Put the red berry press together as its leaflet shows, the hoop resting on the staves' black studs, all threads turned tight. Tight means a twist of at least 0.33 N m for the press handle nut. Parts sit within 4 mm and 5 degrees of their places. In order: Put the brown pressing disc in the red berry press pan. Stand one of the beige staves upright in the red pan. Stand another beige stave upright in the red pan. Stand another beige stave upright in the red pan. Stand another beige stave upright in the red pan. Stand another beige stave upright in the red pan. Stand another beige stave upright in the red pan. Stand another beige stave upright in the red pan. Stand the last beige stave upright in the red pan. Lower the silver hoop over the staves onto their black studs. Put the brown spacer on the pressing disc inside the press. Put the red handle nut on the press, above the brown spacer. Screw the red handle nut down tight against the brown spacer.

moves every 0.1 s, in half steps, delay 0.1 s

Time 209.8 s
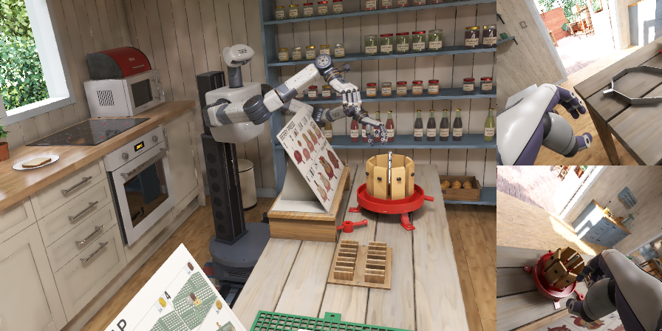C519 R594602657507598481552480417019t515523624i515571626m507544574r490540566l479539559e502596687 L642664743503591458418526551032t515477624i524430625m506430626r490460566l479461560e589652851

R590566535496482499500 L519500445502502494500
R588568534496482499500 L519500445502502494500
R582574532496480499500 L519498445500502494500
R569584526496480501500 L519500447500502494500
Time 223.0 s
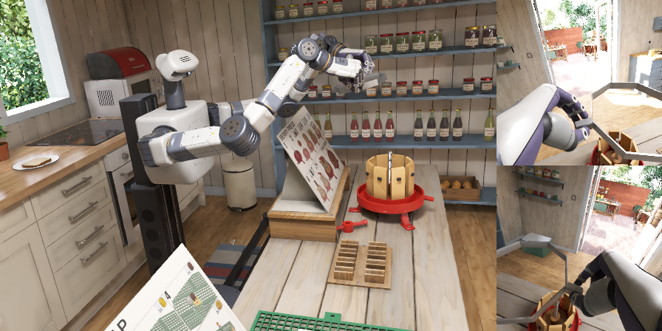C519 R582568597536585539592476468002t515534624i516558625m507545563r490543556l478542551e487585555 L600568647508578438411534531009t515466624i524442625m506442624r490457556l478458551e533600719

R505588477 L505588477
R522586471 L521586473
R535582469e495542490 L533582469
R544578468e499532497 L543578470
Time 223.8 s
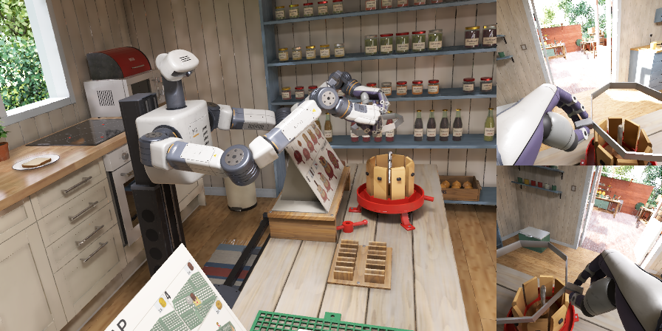C519 R595603585535585539592476469002t515534624i516558625m507545563r490543556l478542551e485605549 L612603635508578438411533531009t515466624i524442625m506442624r490457556l478458551e531618715

R537566476 L537566476
R526558485 L526558485
R516550490 L516550490
R506544495 L508546496
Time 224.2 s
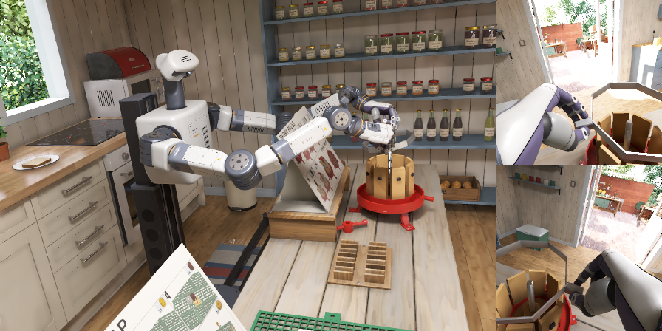C519 R602617580535585539592476469002t515534624i516558625m507545563r490543556l478542551e486611553 L620616631508578438411533530009t515466624i524442625m506442624r490457556l478458551e531622709

R501546498 L503544499
R500546500 L500546500e492520512
R500542500 L500542500e492518512
R498526499 L497526501e494514505
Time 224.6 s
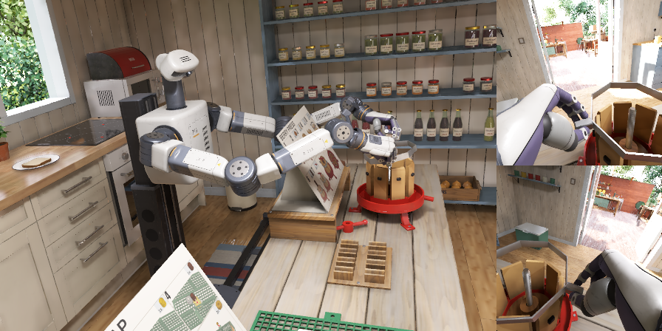C519 R603627580535585539592476469002t515534624i516558625m507545563r490543556l478542551e486616553 L620627631508578438411533530009t515466624i524442625m506442624r490457556l478458551e530627709

R498508499
hold
hold
hold
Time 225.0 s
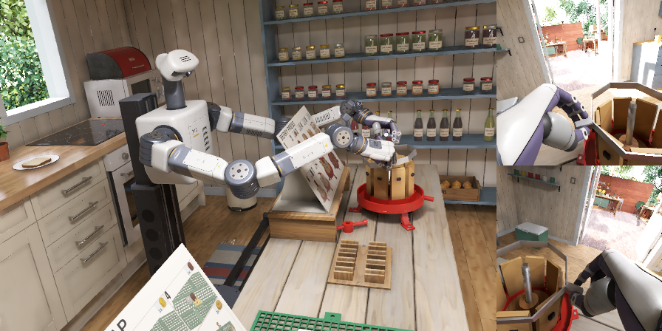C519 R603629580535585539592476469002t515534624i516558625m507545563r490543556l478542551e485618553 L620629631508578438411533530009t515466624i524442625m506442624r490457556l478458551e529628710

Rt500518494i503482493 Li497511496
hold
L497496501
hold
hold
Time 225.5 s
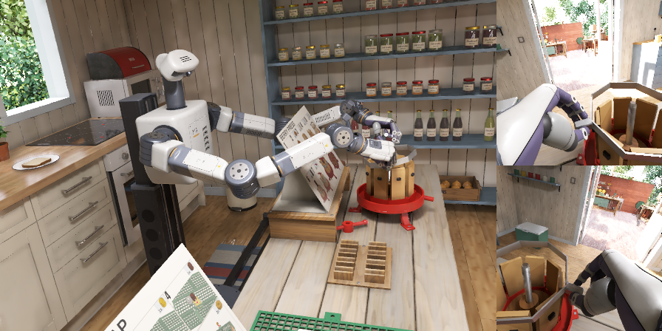C519 R603629580535585539592476469002t514534624i516557625m507545563r490543556l478542551e485618553 L620629631508578438411533530009t515466624i523442625m506442624r490457556l478458551e529628710

hold
L500498500e502494507
Le503484518
Le505474525
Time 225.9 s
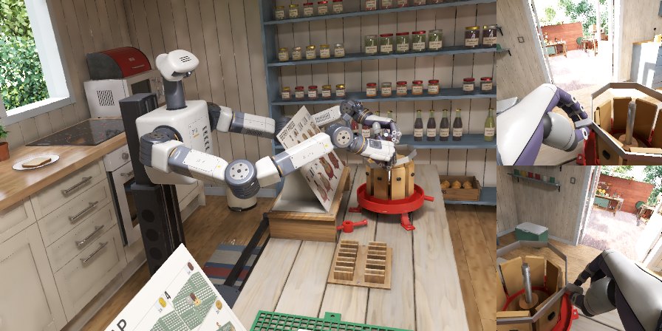C519 R603629580535585539592476469002t514534624i516557625m507545563r490543556l478542551e485618553 L620629630508578438411533530009t515466624i523442625m506442624r490457556l478458551e529628710

Le504470527
Le505470523
Le503470522
hold
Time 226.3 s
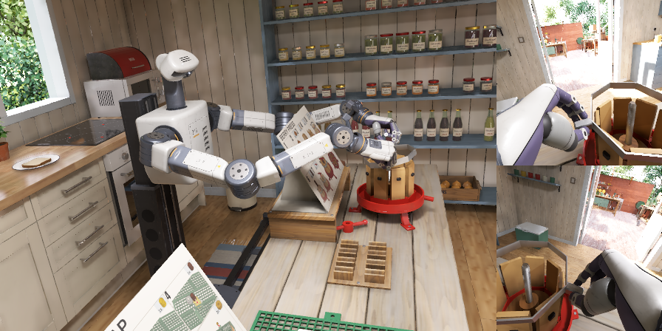C519 R603629580535585539592476469002t514534624i516557625m507545563r490543556l478542551e485618553 L620628630508578438411533530009t515466624i523442625m506442624r490457556l478458551e531622715

hold
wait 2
L500500500501500504500
R500500500501500503500 L502500501503500511500
R501502498503500505500 L503500499505500516500
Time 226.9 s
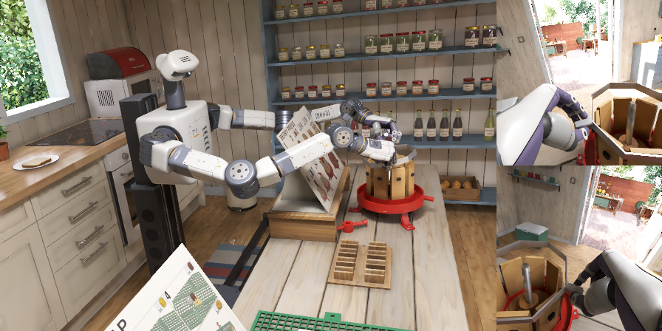C519 R603629580535585539592476469002t514534624i516557625m507545563r490543556l478542551e485618553 L620629631508578438410532530009t515466624i523442625m506442624r490457556l478458551e531620716

R501502498t502518493 L503502499507500517500
R499504497501498504500 L503504499507500517500
R499506497501500504500 L503504499507500519500
R501506498501500503500 L501506498504500514500
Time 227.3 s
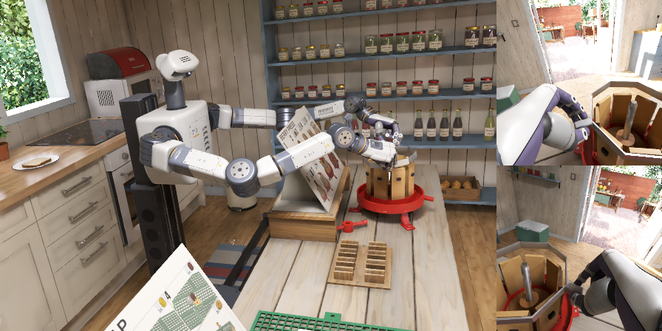C519 R603630580532586540593479469002t515534624i516558625m507545563r490543556l478542551e486617554 L620630630498581442407520531009t515466624i523442625m506442624r490457556l478458551e533616711

R500508500 L500508500
R500510500 L499510502
R499510502 L499510502
R498512499 L500510500
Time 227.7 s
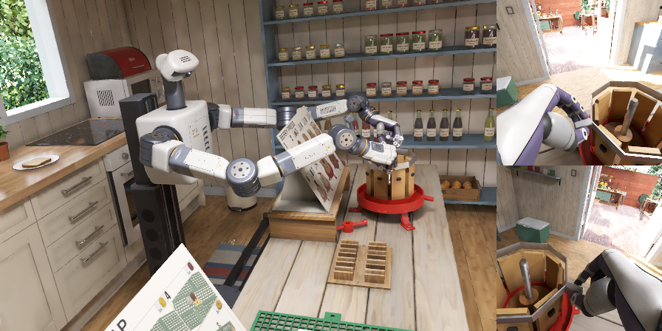C519 R603632579531586540593481469002t515535624i516558625m507545563r490543556l478542551e486618555 L620632630493582443406514532009t515466624i523442625m506442624r490457556l478458551e533615708

R498510499 L500510500
R498506499 L500506500
Re500492494 L499502502
R500498500i504481492
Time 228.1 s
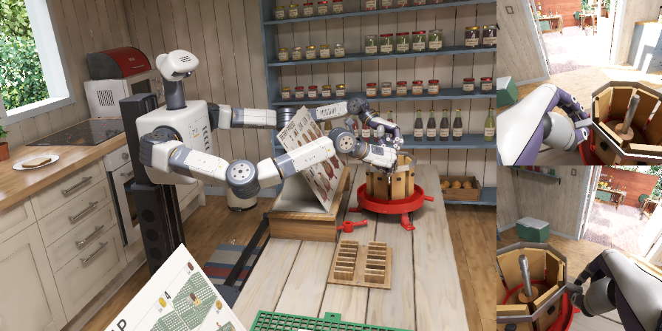C519 R603634579531586540593481469002t515535624i516558625m507545563r490543556l478542551e486619555 L621634630493582443406514532009t514466624i523442625m506442624r490457556l478458551e533616708

hold
hold
R499504502t499517494 L500504500
R499510502 L501508498501500503500
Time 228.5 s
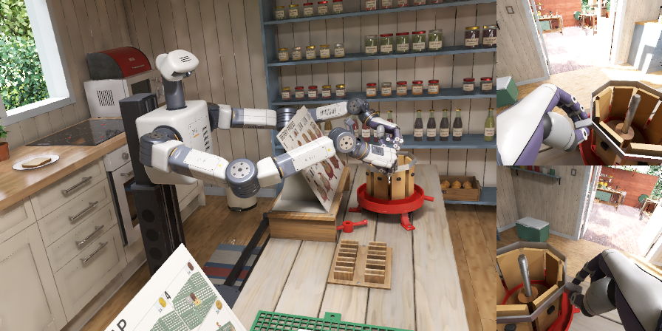C519 R603634579531586540593481469002t517535624i520558626m507545563r490543556l478542551e486618554 L621634630493582443406514532009t514466624i523442625m506442624r490457556l478458551e533616709

R497514501 L499512497501500504500
R498514499 L499512497500500506500
R500512500 L498514499502500507500
R500512500t499515495i499482492 L501514498t503484495i499508497m500505498
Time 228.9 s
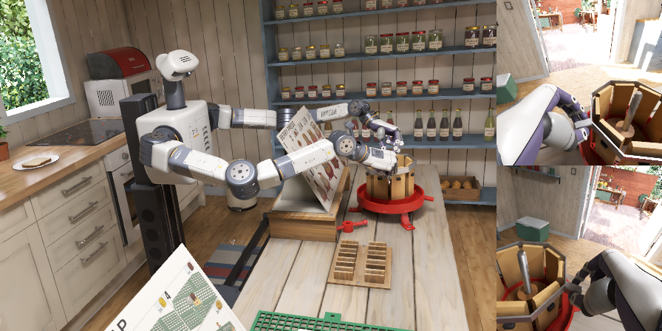C519 R603637579531586540593481469002t517534624i520558625m507545563r490543556l478542551e485619554 L621637630491582444406511531009t514466624i523443625m506442624r490457556l478458551e533616707

R499508502t499506498i499493497 Lt501493498i500503499m500502499
Rt500499500i501501500 Lt500501500i500499500m500499500
Rt501497500i502502500 Lt500503500i500498500m500497500
Rt501495500i501504500 Lt500504500i499496500m500495500
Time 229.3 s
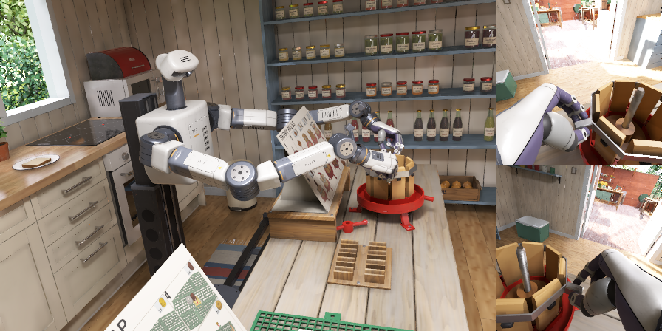C519 R603639579531586540593481469003t516534624i518559626m507545563r490543556l478542551e485620554 L621639630489582444406509532011t514467624i523441625m506442625r490457556l478458551e533616706

Rt500494500i499506500m500499504r500498504l501498502 Lt501505500i500493500m500493500r500502504l500501503
Rt499496500i498506500m500499506r500499503l501497503 Lt501503500
Ri497503500m499500506r500498507l500499504 Lr500502507l501502506
Ri497501500m499500506r500500504l500499503 Li501499500l500501503
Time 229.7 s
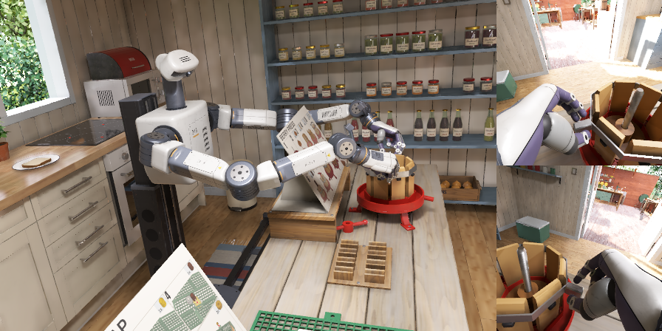C519 R603639580531586540593481469012t516528624i518565626m507544566r490542558l479540553e485620554 L621638630490582444406509532022t515473624i523435625m506435625r490459559l478459553e533616706

R495484494m500500505r500500504 L501484509
R491464489m500499504r500500502l500500502 L503462518t500504500i500496500m500496500r500500502l500500502
R481450479m500500502r500500502l500500502 L502452534501496498500t500516500i500484500m500484500r500500502
R469450473m500500502r500500502 L497460549501492496500t500521500i500479500m500479500r500500502e498486552
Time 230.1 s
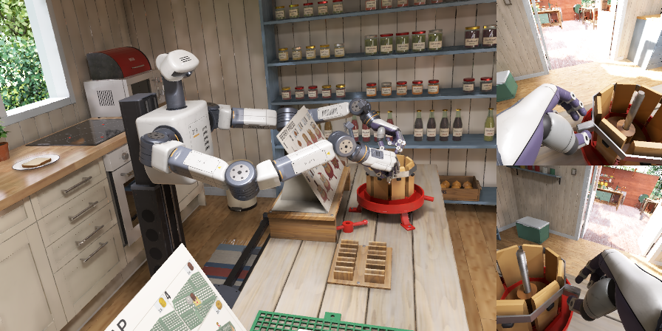C519 R602636578531586540593481469013t516527624i516567626m506544573r490541563l478539556e485619553 L621635632490582444406509531025t515473624i524433625m506433625r490459564l478460556e533615707

R448468460m500500501l501500502 L493486575502484494500i500484500m500484500r500500502l501500502e485506588
R428488448497500501500r500499501 L488510597501474490500e472522615
R416504440497498501500r500499501l501500502 L482528610502470488500
R412504439498498499500l500500501 L476528608502470486500l500501501
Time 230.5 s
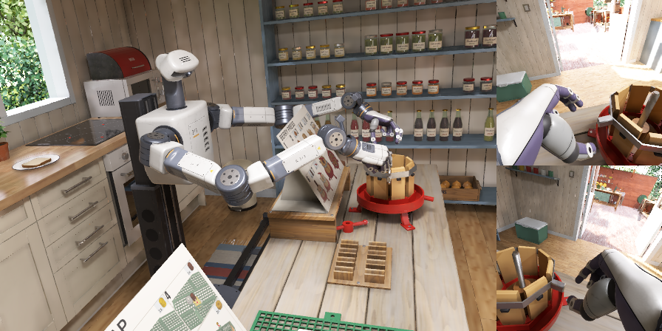C519 R592629570531586540593480469013t516527624i516567626m506544574r490541565l479539558e477620542 L620631646500583445403514520065t515493624i524413625m506413625r490459566l479460559e530616724

R406506441 L466530607505468491500
R402508446497498501500 L455532601506466495500
R399506460 L444530591505466504500
R396506469497498501500e402504446 L433530586503466509500
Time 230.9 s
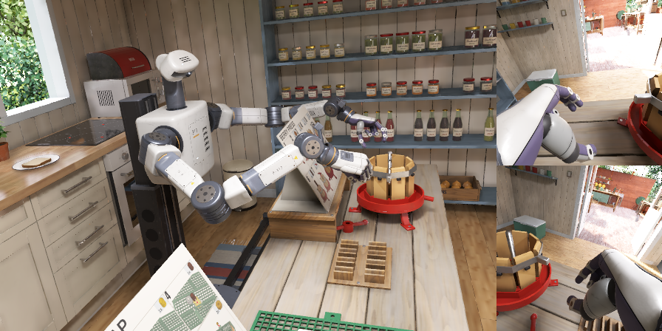C519 R573630558532587538593479470013t516527624i516567626m506543574r490540566l479539559e460625528 L614638669519584450402520498066t515494624i524413625m506413625r490460566l479461560e519620746

R393506481 L421530576504468514500
R391506493498498499500 L412530566503470518500
R390508503 L408530559502470521500
R391506512499498502500 L411530556499470523500
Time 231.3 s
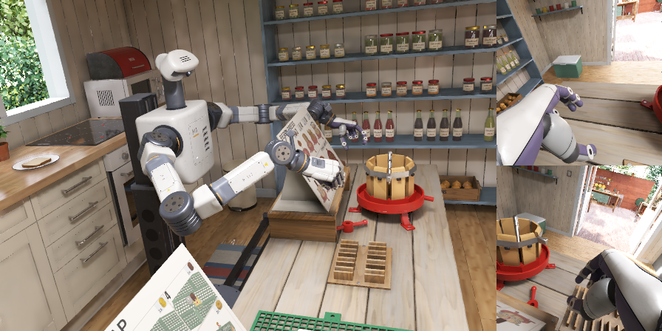C519 R551631553532587537593478471013t516527624i516567626m506543574r490540566l479539559e440625518 L598644685523587457404513475066t515494624i524413625m506413625r490460566l479461560e507618761

R394504517499498502500 L430536543498474518500
R397504520497498501500 L456540528500482513500
R413506516 L477530512499490508500
R433506512
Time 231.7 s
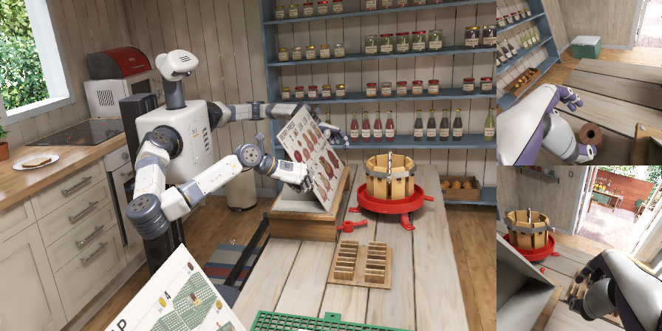C519 R529632556531588536593478472013t516527624i516567626m506543574r490540566l479539559e419621512 L583651695520589460409502458066t515494624i524413625m506413625r490460566l479461560e499615769

R462504509 L500502500
R486500504500498500500
hold
hold
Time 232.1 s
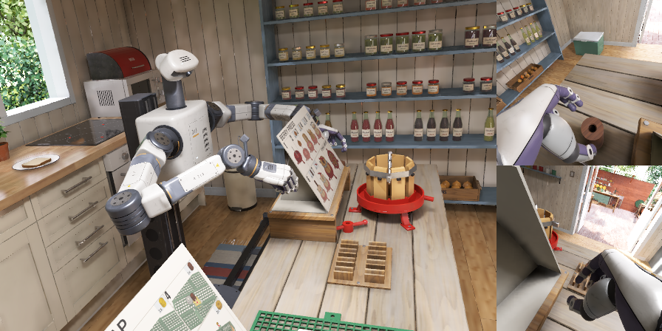C519 R519632558531588535594478473013t516527624i516567626m506543574r490540566l479539559e409617511 L582652695520590460410500456066t515494624i524413625m506413625r490460566l479461560e498615769

R500500500
hold
L500506500
L503518497
L504530493
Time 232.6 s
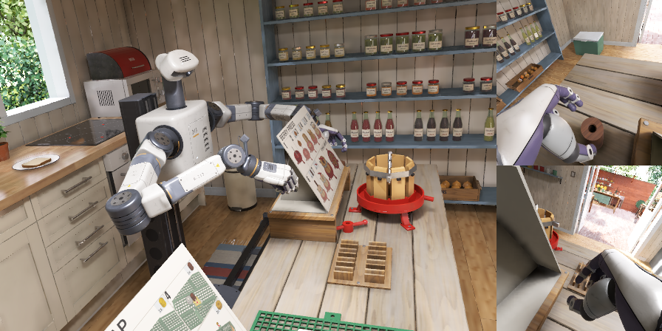C519 R519632558531588536594478473013t516527624i516567626m506543574r490540566l479539559e409617511 L582653695520590460410500456066t515494624i524413625m506413625r490460566l479461560e498615769

L505536491e509508490
L505536491
L505534491
L503532490t500493500i500506500m500505500
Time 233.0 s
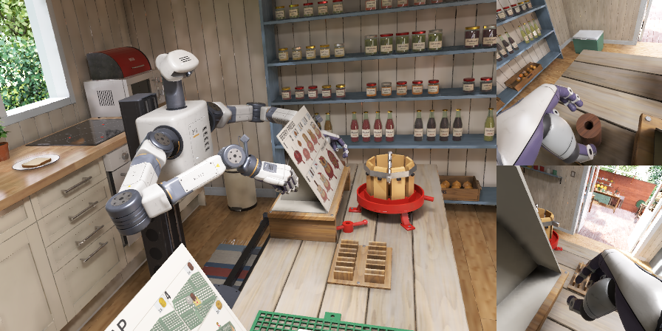C519 R519633558531588536594478473013t516527624i516567626m506543574r490540566l479539559e409617511 L583659694519590460410500456066t515494624i524413625m506413625r490460566l479461560e500617768

L504526493
L504518495m500505500
L501510498t500495500i500505500m500504500
Lt500496500i500505500m500504500
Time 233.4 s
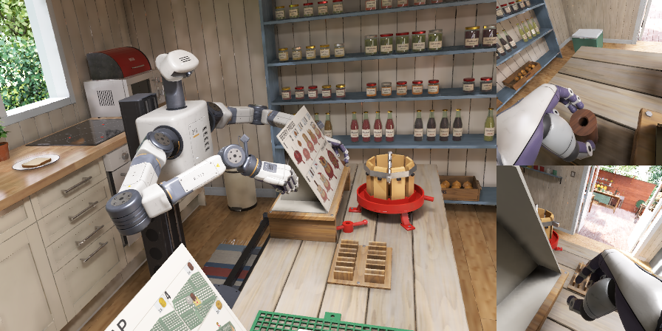C519 R519632558531588535594478473013t516527624i516567626m506543574r490540566l479539559e409617511 L584665692519590460410500456055t515488624i524418625m506418625r490460566l479461560e501620766

L500500500t500496500i500505500m500504500
Lt500496500i500505500m500504500
Lt500496500i500505500m500504500
L500500500t500496500i500501500m500504500
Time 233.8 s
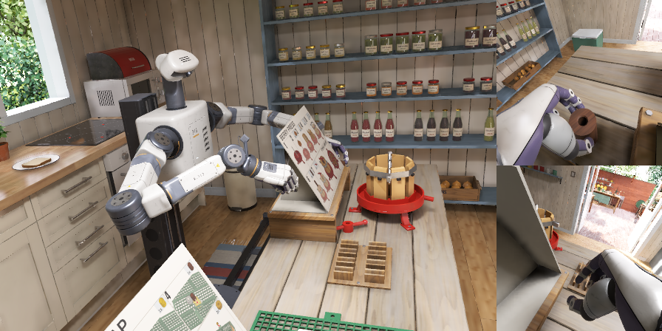C519 R519632558531588536594478473013t516527624i516567626m506543574r490540566l479539559e409617511 L584666692519590460410500456046t515484624i524424625m506422625r490460566l479461560e501620766

Lt500501500i500499500m500504500
L500502500t500501500i500501500m500499500
Lt500495500i500504500m500501500r500500499l500500499
Lt501488499i499506499m500504499r500500497l501500497
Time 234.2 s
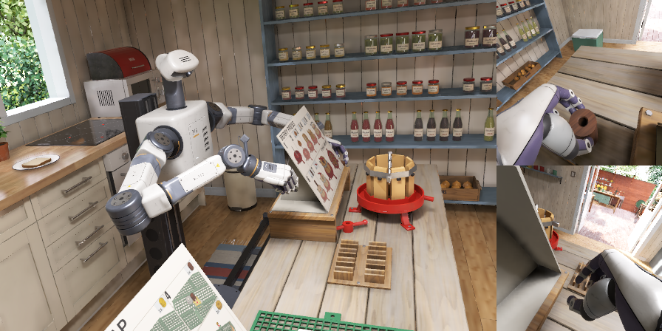C519 R519632558531588536594478473013t516527624i516567626m506543574r490540566l479539559e409617511 L584666692519590460410500456044t515484624i524424625m506425625r490460566l479461560e501620766

Lt501485498i499508499m500506499
Lr500500497l501499497
L500494500t501485497i499510498m500507498r500500497l501500497
L503478499500504500500r500500497l501500497
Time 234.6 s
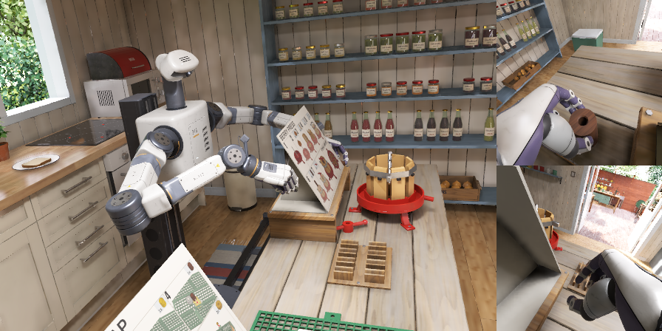C519 R519632558531588536594478473013t516527624i516567626m506543574r490540566l479539559e409617511 L584666692519590460410500456041t515481624i524425626m506426625r490460563l479461557e501620766

L507458498500510500500r500500497l500500498
L517442493500518500500i499509499m500506499r500500497l500500498
L525434489500522500500
L532432485500524500500r500499497l500499498
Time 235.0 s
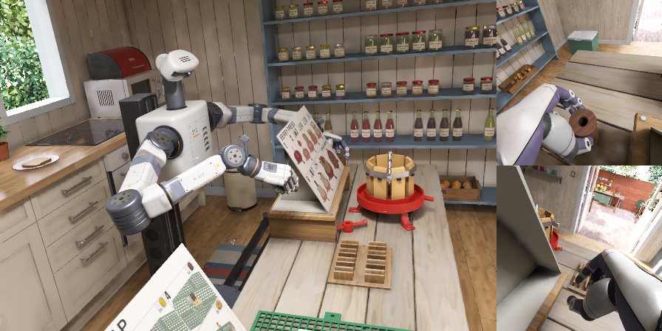C519 R519632558531588536594478473013t516527624i516567626m506543574r490540566l479539559e409617511 L585659691517590459407500462040t515482624i524426625m506426625r490460560l479461554e501618766

L532438485500524500500
L527450488500520500500
L518464491500514500500r499499499l500499499
L508482496
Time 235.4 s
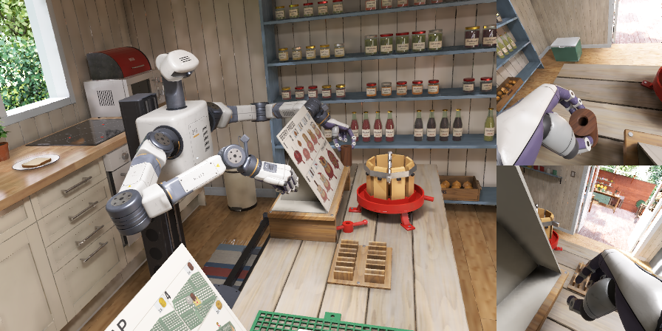C519 R519633558531588535594478473013t516527624i516567626m506543574r490540566l479539559e409617511 L592646688509590457402500478040t515481624i524426626m506426625r491459557l479460552e505616763

hold
Lr500498499l500499500
hold
hold
L500498500
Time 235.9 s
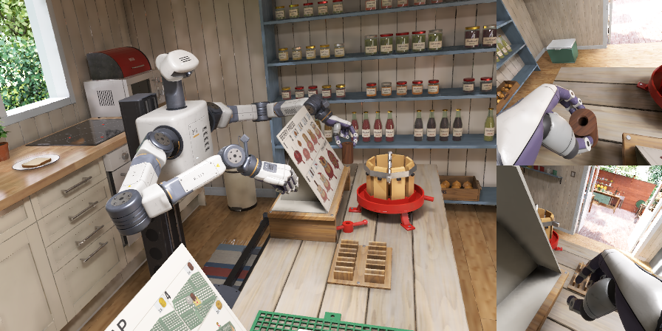C519 R519632558531588536594478473013t516527624i516567626m506543574r490540566l479539559e409617511 L592644688508590457402500481040t515481624i524426626m506426625r490457556l478458551e506616763

B500504494
B500513482
B500525467
B499535453
B497543442
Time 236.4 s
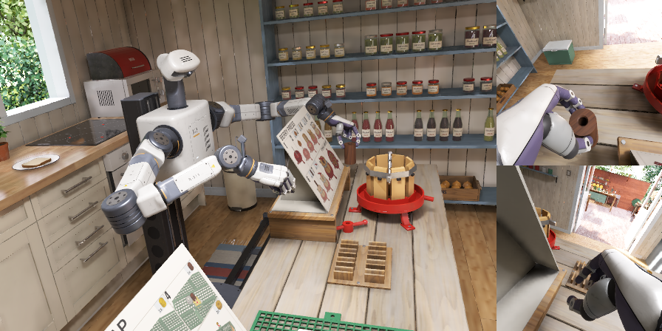C519 R516633557533588534592478468013t516527624i516567626m506543574r490540566l479539559e404617516 L595643683506590457401500486040t515481624i524426626m506426625r490457556l478458551e513616763

B496550434
B493554428
B489555425
B487554426
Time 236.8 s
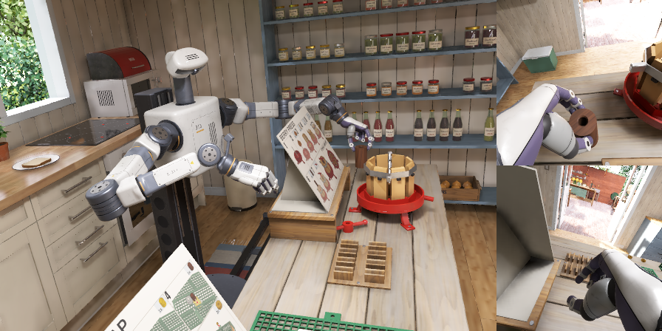C519 R502633560538588527585478452013t516527624i516567626m506543574r490540566l479539559e384617541 L604643669498590456400500505040t515481624i524426626m506426625r490457556l478458551e538616762

B485549431
B484543438
B486534449
B488525463
